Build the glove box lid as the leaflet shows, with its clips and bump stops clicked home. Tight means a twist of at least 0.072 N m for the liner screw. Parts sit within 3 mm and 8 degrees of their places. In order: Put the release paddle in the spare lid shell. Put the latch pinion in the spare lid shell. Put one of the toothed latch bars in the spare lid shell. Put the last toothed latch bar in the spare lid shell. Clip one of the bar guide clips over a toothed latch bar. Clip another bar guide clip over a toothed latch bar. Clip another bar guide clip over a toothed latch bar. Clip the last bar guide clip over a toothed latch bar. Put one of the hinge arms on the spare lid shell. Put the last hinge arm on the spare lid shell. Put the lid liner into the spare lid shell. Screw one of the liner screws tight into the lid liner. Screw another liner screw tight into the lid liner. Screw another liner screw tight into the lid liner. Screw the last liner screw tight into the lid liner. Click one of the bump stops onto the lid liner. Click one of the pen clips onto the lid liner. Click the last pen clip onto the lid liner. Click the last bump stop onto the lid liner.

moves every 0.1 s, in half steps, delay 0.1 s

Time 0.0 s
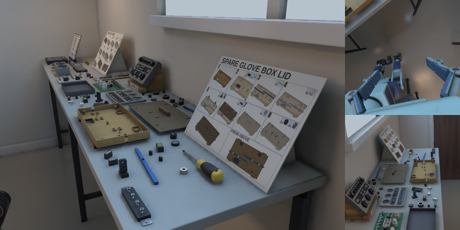C520 R349540450500600500516500401138e289433502

hold
R503502506
R506504513500498500460
R514508526500494500460
R524512541500490500460
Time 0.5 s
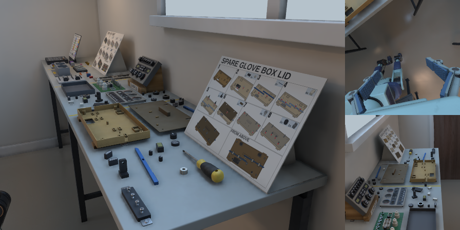C520 R351541453500600500518500402130e289433502

R533518560500486500460
R543526577500482500460
R549530590500476500460
R554530597502472500460
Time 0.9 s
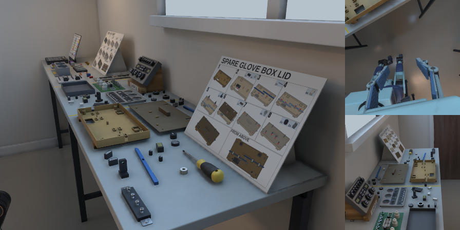C520 R360546468499600499531499405075e291433502

R557530603502468500460
R557532603502466498466
R557532601502466498500
R557532601502464500500
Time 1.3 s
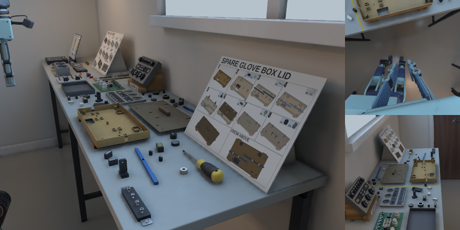C520 R372553490499600499554500416026e301434499

R559532605502464500500
R557532603502464498500
R555532603502462498500
R554532599502460498500
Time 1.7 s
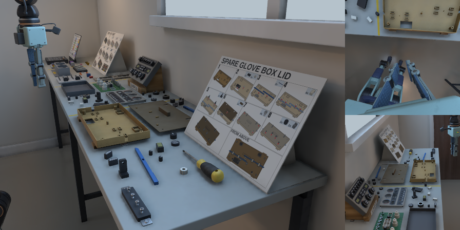C520 R385560513499600499575500434026e317438498

R557532601502460498500
R557530601502462500500
R557532603502462500500
R559532601502464498500
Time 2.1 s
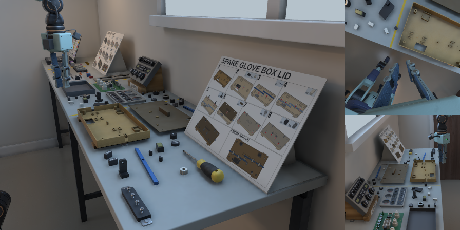C520 R398567536499600499591501459026e336446502

R557532601502466498500e575554530
R556532599502466498500
R558532599502468498500
R557532601502470498500
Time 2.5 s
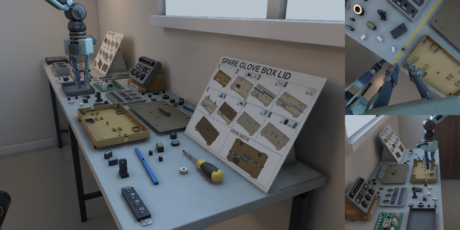C520 R410574558499600500599501484026e352460511

R554532597502472498500
R553532589502476498500
R545530576502482498500
R534528558502486498500
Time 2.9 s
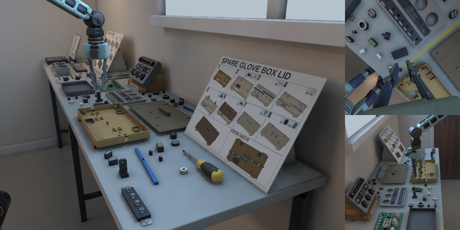C520 R421582578499600500600501502026e362477524

R521524531
R510522511
R504514501
R500506498
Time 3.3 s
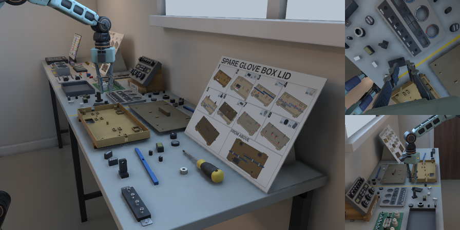C520 R424586582500600500600500505026e364482528

hold
hold
hold
hold
R500504500
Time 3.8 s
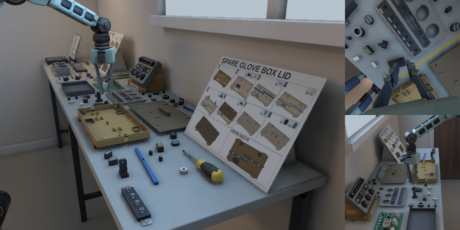C520 R424586582500600500600500505026e364482527

R500508500500498500500
R498516502
R496522503500498500500
R494528503498498500500
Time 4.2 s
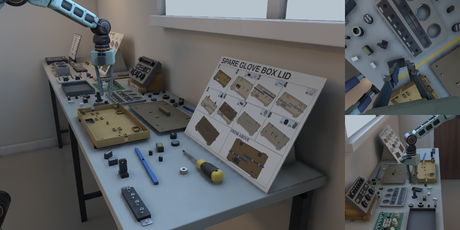C520 R424590582500600500600500506026e365483528

R496528503
R498528502500498500500
R500526500
R500518498
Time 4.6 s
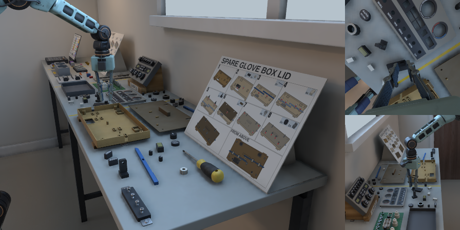C520 R423596582500600500600500508026e366487529

R500510500
hold
R500502500
hold
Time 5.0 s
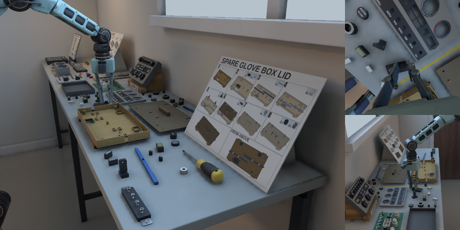C520 R423597582500600500600500508026e366487529

hold
R500500500500500498474
hold
R500500500500500500500
R500500500
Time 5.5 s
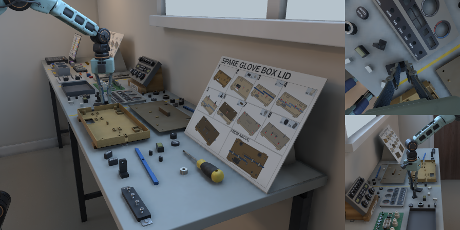C520 R423597582500600500600500508014e366487529

hold
hold
hold
hold
R500490500
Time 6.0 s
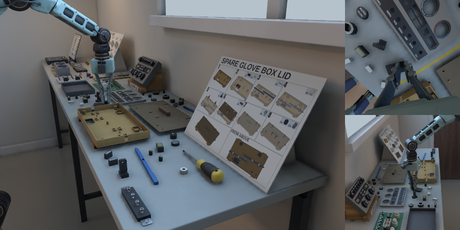C520 R423597582500600500600500508013e366487529

R500478500500502500500
R499462496500506500500
R500448486500514500500
R500442458500526502500
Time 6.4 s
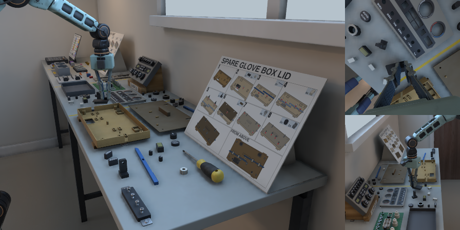C520 R423589581501600500600499502013e364482528

R502448427500538502500
R502468403500550500500
R502486387498560500500
R503496380498564502500
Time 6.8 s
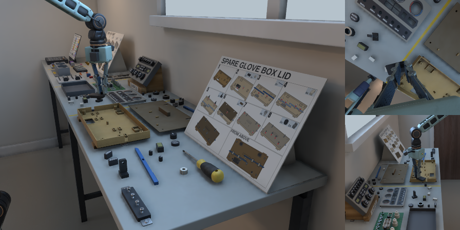C520 R423582561501600500594499466013e360470517

R503498380498566502500e486470445
R503500380498564500500e485474448
R503502380498562500500e484478456
R502508389500554502500e488484461
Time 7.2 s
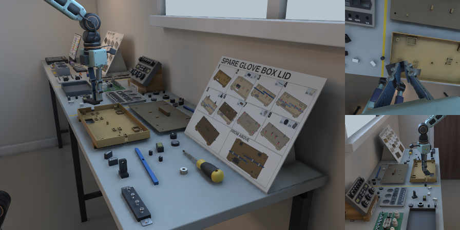C520 R424582535500600499567499426013e356464506

R502516401500544502500e495492466
R500530429498532500500e503504479
R500540460498520500500
R502536486
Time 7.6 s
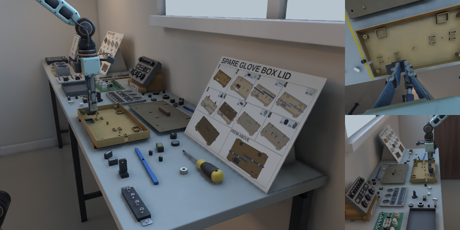C520 R424588519499600500545500411013e357465500

R499524496
R500512500
hold
R500500500500500500500
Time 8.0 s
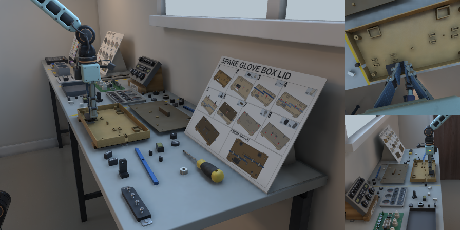C520 R424591518499600499545500411013e358466501

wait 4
R498502500
R496504501
R496506501
R496506501500502498500
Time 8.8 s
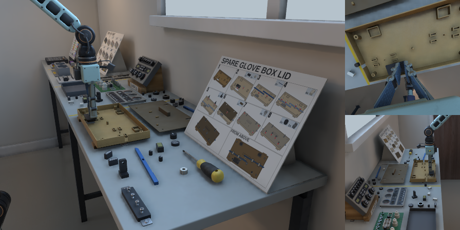C520 R423592518499600499545500411013e358466501

R496508501
R498508500
R500508500
R500508500
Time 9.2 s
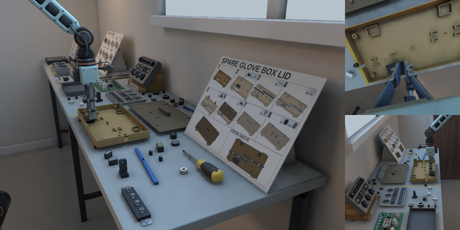C520 R423593518500600499544499410013e358466501

R500508500
R500510500
R500508500
hold
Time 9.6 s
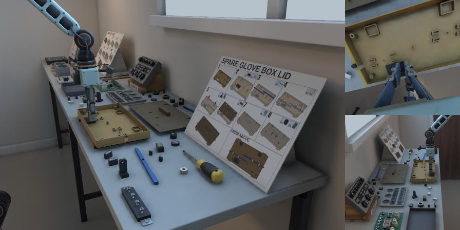C520 R423595518500600499544499410013e359467501

hold
R500500500500500500510
R500500500500500500509
hold
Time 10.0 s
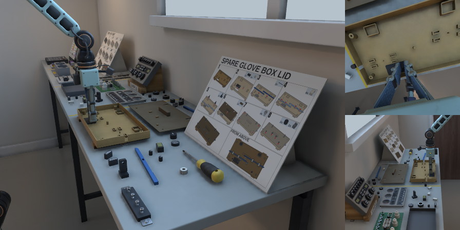C520 R423596518500600499544499410020e359467501

hold
hold
hold
hold
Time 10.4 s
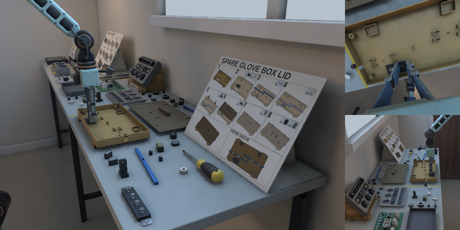C520 R423596518500600499544499410022e359467501

hold
R500492500
R500480500
R500462500
R500448500
R500440500
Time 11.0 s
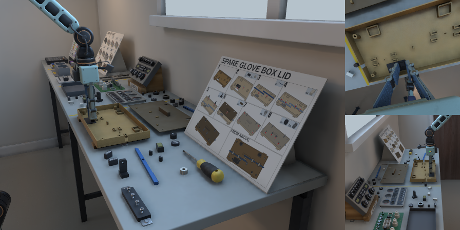C520 R423590518500600499544499410022e356463501

R500442500
R500458500
R500476500
R500490500
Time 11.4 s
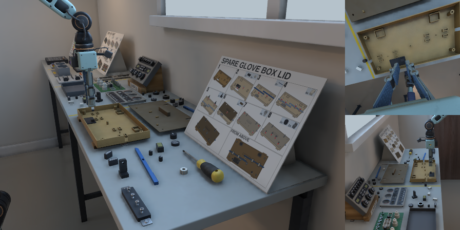C520 R423579518500600499544499410022e352459500

hold
hold
hold
B505497503
B514493509
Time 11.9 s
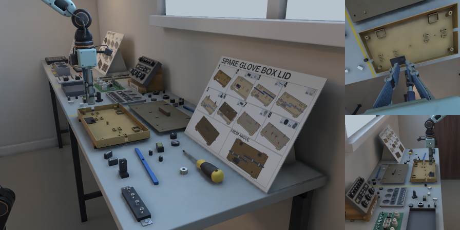C520 R423578518500600499544499410022e352459500

B525488515
B535483521
B543480525
B549477529
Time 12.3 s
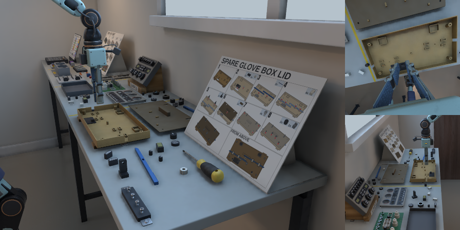C520 R434578522500600499549499413022e367459500

B555474533
B558473534
B559473535
B559473535
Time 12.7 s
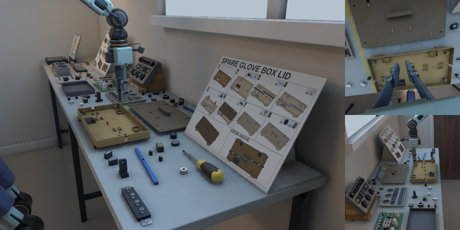C520 R458578530500600499557499418022e394459502

B555474533
B551476531
B545479528
B537483523
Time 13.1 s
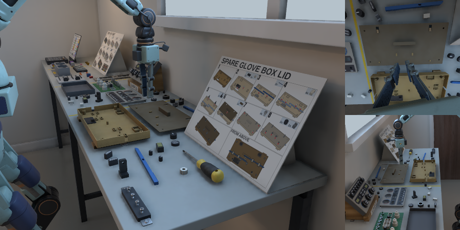C520 R479578541500600499565499424022e417459507

B528486517
R498498500 B518491511
B509496505
hold
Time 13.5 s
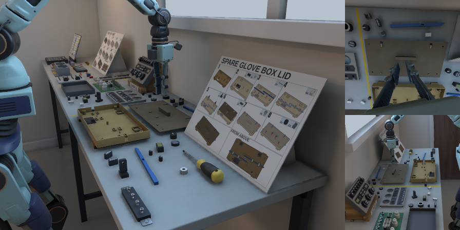C520 R489578547500600499569499427022e427459509

hold
hold
hold
hold
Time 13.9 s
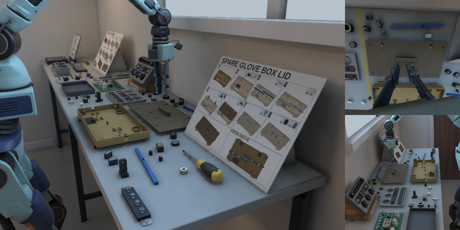C520 R489578547500600499569499427022e426459509

R502500490
R503500478500498500511
R507502459500496500500
R510502439500494500500
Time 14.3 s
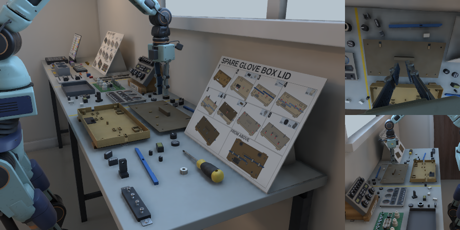C520 R490578542501600499570499428028e426458506

R513502417500492500500
R516502397500490500500
R518504385500486500500
R521504378500484500500
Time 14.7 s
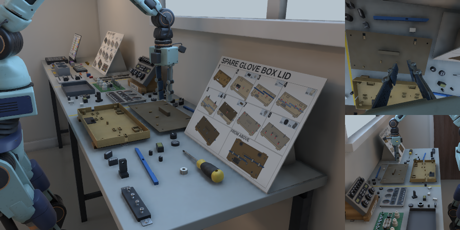C520 R493579521501600500575499434033e426457496

R520504376500484500500
R520504378500482500500
R520502376498482500500
R520502374498482500500
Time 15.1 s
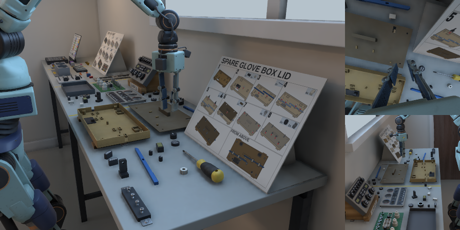C520 R497579493500600500583500445033e427458482

R520504376500482500500
R520504376500480500500
R522504376498482500500
R522504376498482500500
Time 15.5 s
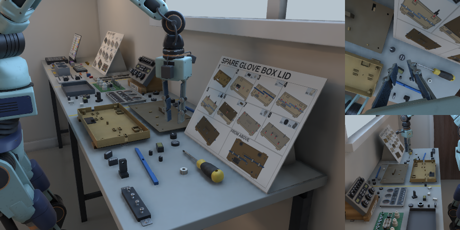C520 R501580466500600500590500457033e427462468

R520504376498482500500
R519506380500484498500
R518516385500488498500
R516528397498490500500
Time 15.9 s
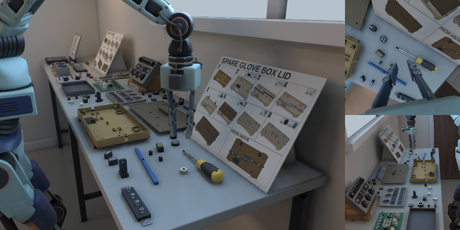C520 R505582439500600501595500468033e429471455

R513542429498492500500
R508548461498494498500e511540471
R503542484498496498500
R501526496
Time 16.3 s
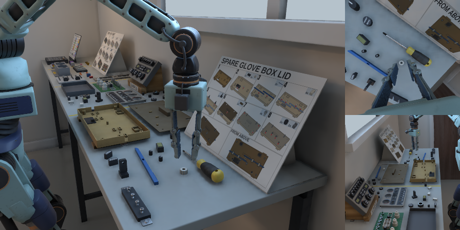C520 R507591428500600500596500473033e432480449

R502512502
hold
hold
hold
hold
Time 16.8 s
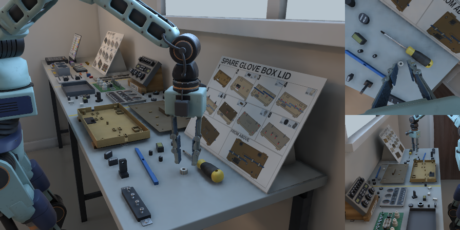C520 R507593429501600500596499473033e432481449

R498504500
R496508499
R492516501
R490522500
R494524501
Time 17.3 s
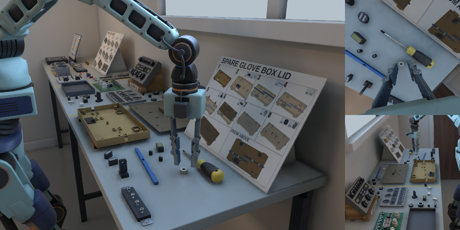C520 R506596429500600500596500473033e432481448

R498524500500498502500
R500520500
R500514500500500500500
hold
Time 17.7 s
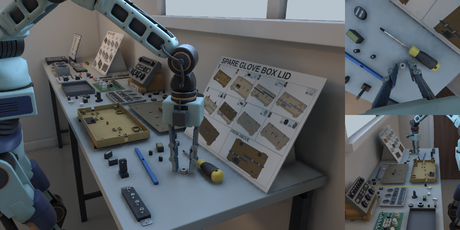C520 R505600429500600500597500474033e433484448

hold
hold
hold
R500500500500500500467
hold
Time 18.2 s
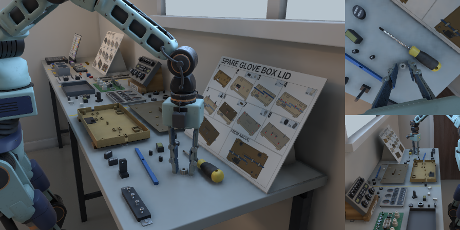C520 R505600429500600500596500473033e433484448

hold
hold
hold
hold
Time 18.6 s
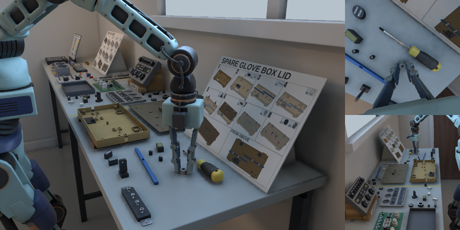C520 R505601429500600500596500473020e433484448

hold
hold
R500490500
R500478500
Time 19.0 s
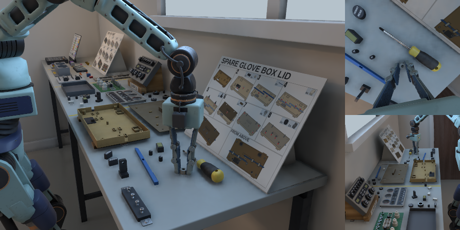C520 R505600429500600500596500473020e433483448

R498460502500498500500
R493444509500494500500
R475432530500490500500
R457434554500486500500
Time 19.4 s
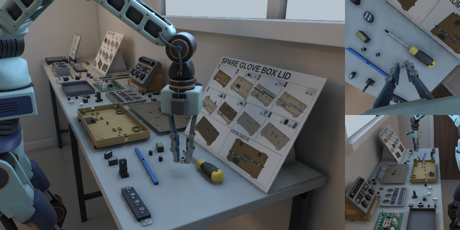C520 R503588432501600500597499478020e428474450

R441456576500482502500
R429480588502480502500
R424494595502478502500
R420498597502476502500
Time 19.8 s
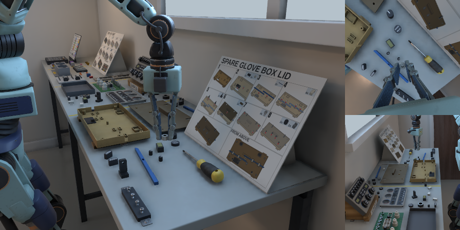C520 R488582450501600499600499492020e418459458

R419500599500474502500
R421500599500474502500
R422500597502474502500
R424502595502474500500
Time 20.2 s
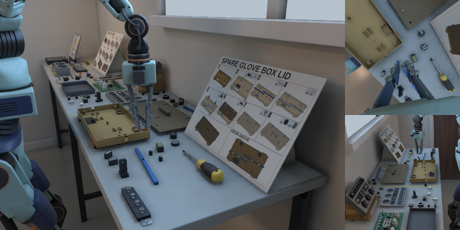C520 R471582472501600499599499512020e410449468

R422502595502474500500
R421500599502474502500
R422500597502476502500
R424502593502480502500
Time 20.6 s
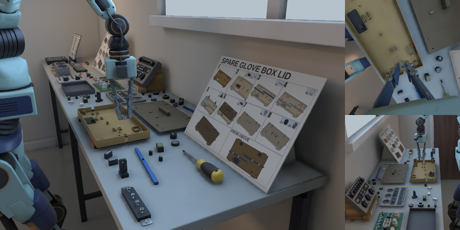C520 R454582493501600500595499531020e403442478

R427508590502482502500
R434516581500484500500
R454530560500488500500
R472542536502492502500
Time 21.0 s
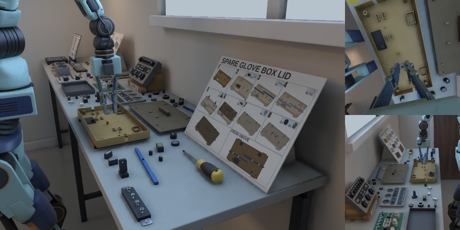C520 R440586510501600499591499542020e401441487

R490538515
R497526504
R500512500
hold
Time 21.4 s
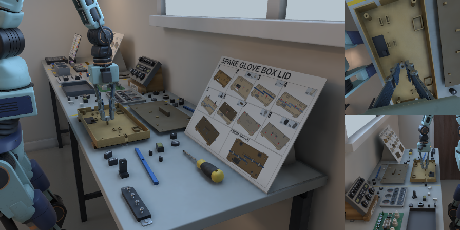C520 R439592512500600500590500544020e407443488

hold
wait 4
R500502500
R498502502
R497504504
